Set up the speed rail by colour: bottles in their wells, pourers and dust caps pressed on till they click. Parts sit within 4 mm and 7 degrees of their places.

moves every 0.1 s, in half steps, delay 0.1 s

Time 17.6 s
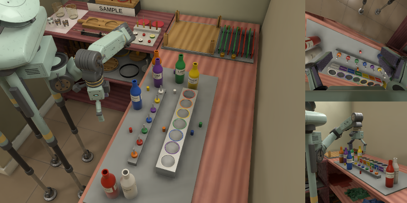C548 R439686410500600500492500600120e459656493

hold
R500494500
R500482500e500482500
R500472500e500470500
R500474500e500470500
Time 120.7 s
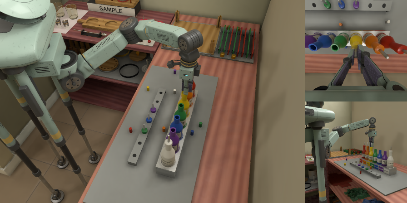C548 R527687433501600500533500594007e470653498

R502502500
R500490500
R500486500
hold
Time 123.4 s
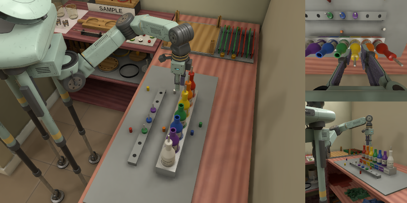C548 R516684439501600500533500594026e463652509

R433576524
R437584520
R440592516
R444596512e477536543
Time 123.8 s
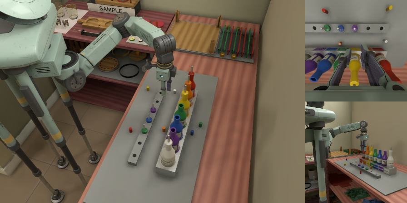C548 R501701443501600500533499594026e457660522

R454592509e481536537
R464586507
R480568505
R494554502
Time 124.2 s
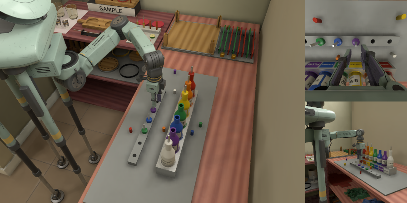C548 R492720445500600500533500594026e455668527

R500540500
R500526500
R500514500
hold
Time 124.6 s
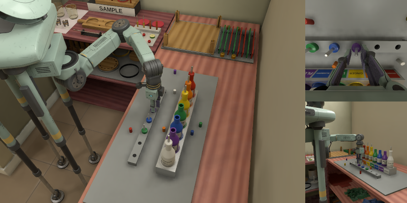C548 R492728445500600500533500594026e455671528

hold
hold
R500498500500500500473
hold
R500500500
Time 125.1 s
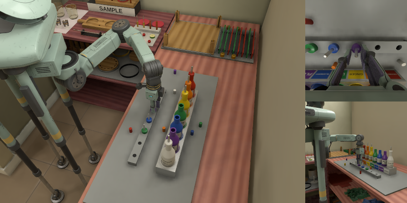C548 R492728445500600500533500594024e455671528

hold
hold
hold
hold
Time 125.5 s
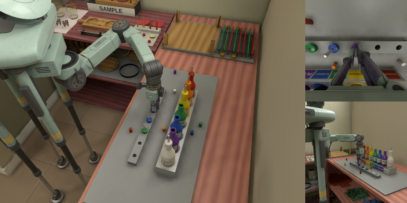C548 R492728445500600500533500594007e455671528

hold
hold
hold
R500482500
R500464500
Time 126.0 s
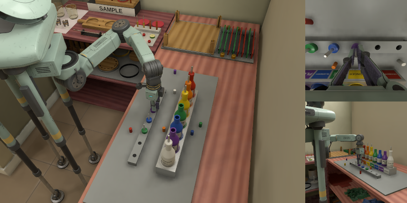C548 R492727445500600500533500594007e455670528

R500446500
R502436496
R507424478
R513420456
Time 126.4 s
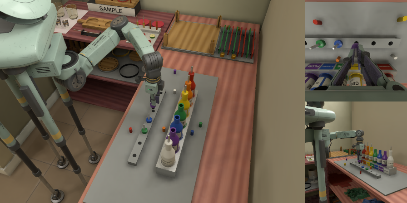C548 R492713444500600500533500594007e455664525

R520422433
R526430419
R527438411
R527442409
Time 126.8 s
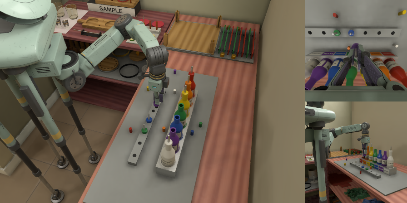C548 R498697427500600500533500594007e465654509

R527446407
R527448407e527466405
R529452405e521470403
R531454405
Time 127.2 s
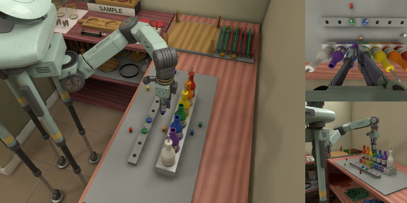C548 R504686407499600500533500594007e472647488

R531462409
R527470415
R522482431
R517492451
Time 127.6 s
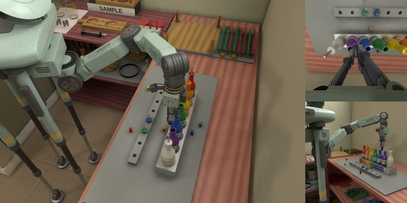C548 R510679388499600500533500594007e474645467

R511498478
hold
hold
hold
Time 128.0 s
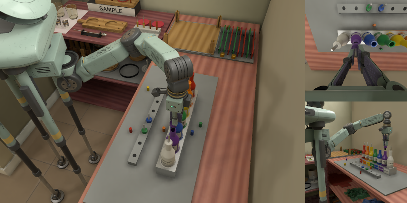C548 R511678386500600500533500594007e474645464

R500508500
R500516500
R502524500
R502532500
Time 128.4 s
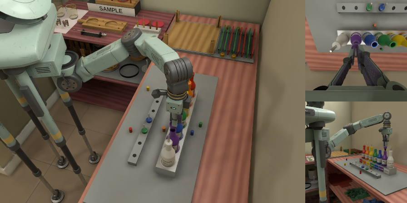C548 R511681386500600500533500594007e475647464

R500542500
R500546500
R500542500
R502544500
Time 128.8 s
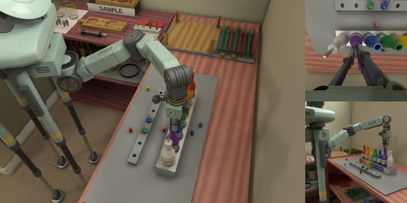C548 R511687386501600499533500594007e477649466

R502548500
R502546500
R502532500
R502518500
R502502500
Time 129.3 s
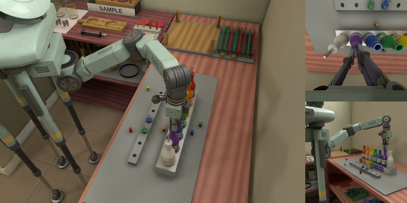C548 R511687386501600500533500594007e476650466

R500490500
R500486500
hold
hold
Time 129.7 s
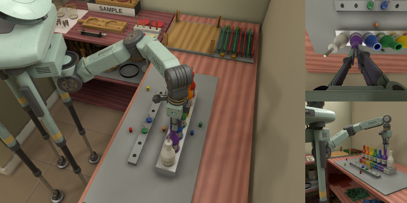C548 R511686386500600500533500594007e476649466

hold
R500504500
R500508500
R500506500
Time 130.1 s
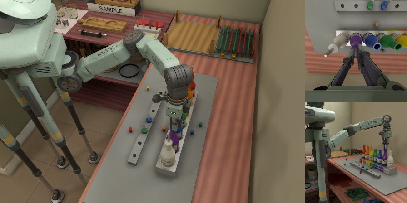C548 R511687386500600500533500594007e476649466

hold
R498496500
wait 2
R500498500
R500500500500500500519
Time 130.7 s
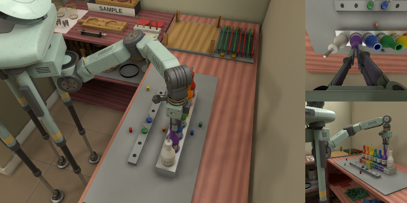C548 R511687386500600500533500594007e476649466

hold
hold
hold
hold
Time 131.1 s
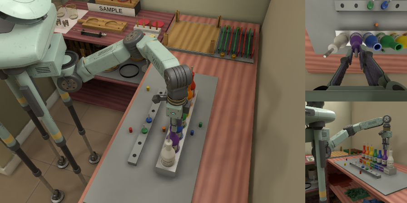C548 R511687386500600500533500594025e476649466

hold
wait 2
R500486500
R496472500
R480472507
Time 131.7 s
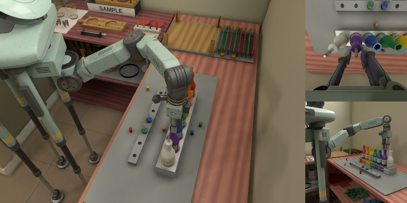C548 R511685386500600500533500594026e476648465

R465484517
R453502531e490486550
R443522544
R442544554
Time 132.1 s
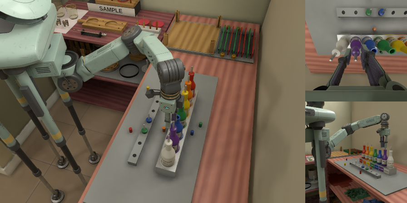C548 R503683391501600500533500594026e474646475

R444562562
R448574564
R452580561
R456584555
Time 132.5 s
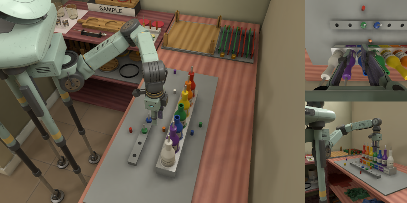C548 R491697404501600500533500594026e472651493

R459588549
R465590539
R473582527e495528532
R482570515
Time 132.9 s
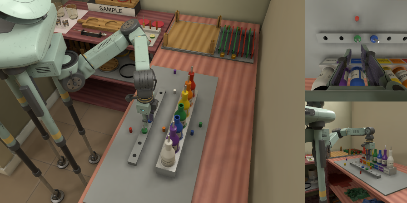C548 R482716413500600500533500594026e470659503

R494552504
R500538500
R500528500
R500514500
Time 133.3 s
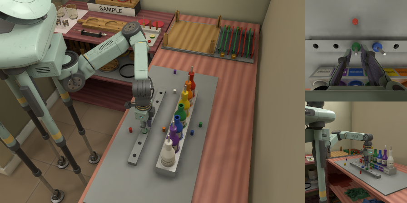C548 R481727414500600500533500594026e471662504

hold
hold
R500500500500500500473
hold
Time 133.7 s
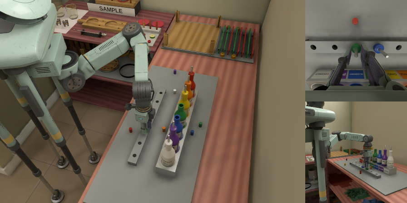C548 R481728414500600500533500594026e471663504

hold
hold
hold
hold
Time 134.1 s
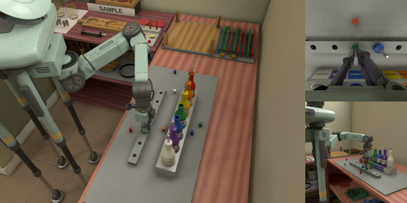C548 R481728414500600500533500594007e471663504

hold
hold
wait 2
R500482500
R500462500
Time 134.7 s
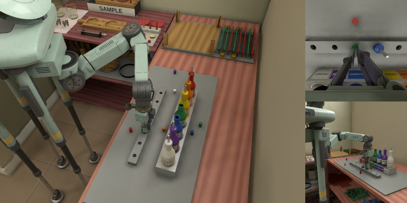C548 R481728414500600500533500594007e471662504

R500446500
R504436500
R518426501
R536418503
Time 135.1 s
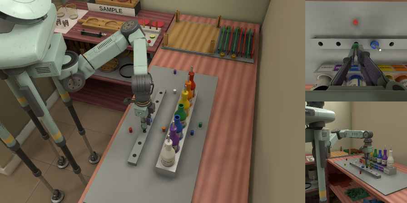C548 R482715414500600500533500594007e469657504

R554416504
R566414504
R574416504
R578422504
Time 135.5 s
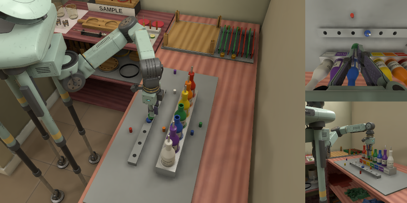C548 R494696415500600500533500594007e469651500

R580430506
R582436505
R576452504
R570466504
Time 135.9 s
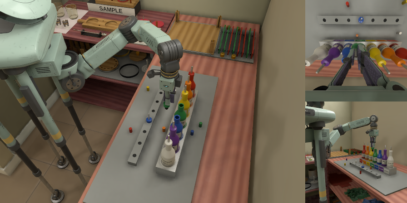C548 R511682417499600500533501594007e471648491

R556486504
R540498503
R522502501
R508502500
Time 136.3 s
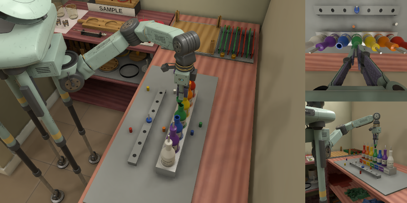C548 R522678417500600500533500594007e472648486

hold
hold
R500508500
R500516500e498500506
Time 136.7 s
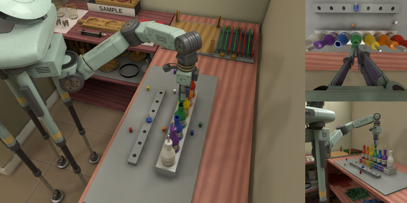C548 R522679417500600500533500594007e472648486

R500524500
R500530498
R500542500
R500548500
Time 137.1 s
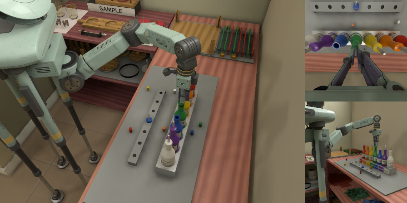C548 R522686417500600500533500594007e473650488

R500542500
R502544500
R504548500
R504546500500500502500
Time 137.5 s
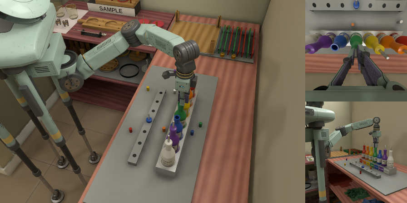C548 R522687417501600500533500594007e473651489

R502534500
R502518500
R502502500
R502490500
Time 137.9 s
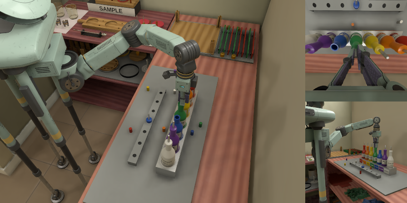C548 R522687417500600500533500594007e473651489

R500488500
hold
hold
R500496498
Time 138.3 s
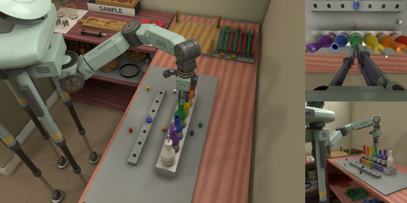C548 R522686417500600500533500594007e473651489

R500498498
R500502500
R500508502
hold
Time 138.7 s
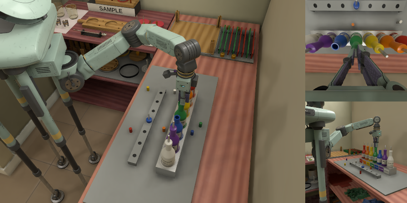C548 R522687417500600500533500594007e473651489

R500500500
hold
hold
R500498500500500500519
hold
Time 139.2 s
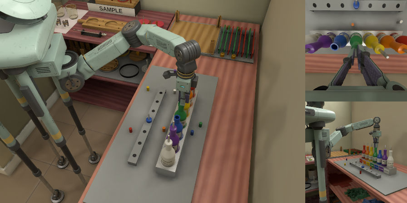C548 R522687417500600500533500594007e473651489

hold
hold
R500502500
hold
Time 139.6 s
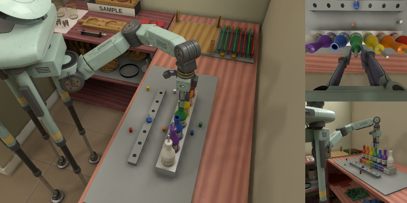C548 R522687417500600500533500594026e473651489

hold
hold
R500486500
R496470502
R482470509
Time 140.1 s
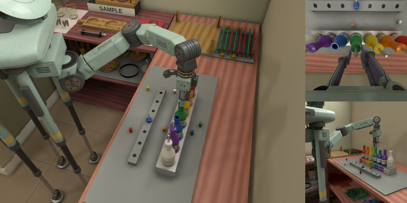C548 R522684417500600500533500594026e473650488

R465482517
R449500526
R441516532
R437538530
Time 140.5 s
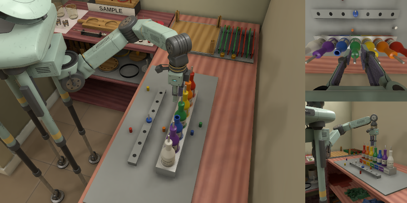C548 R512683422501600500533500594026e468649497

R433558528
R431576524e478522559
R435586520e482528551
R438594516
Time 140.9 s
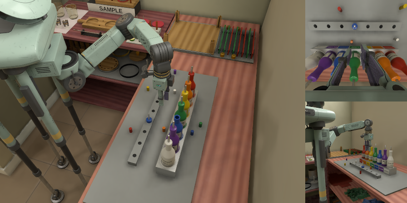C548 R497698427501600500533500594026e464654510

R444596514
R454590509
R464584507
R482566505
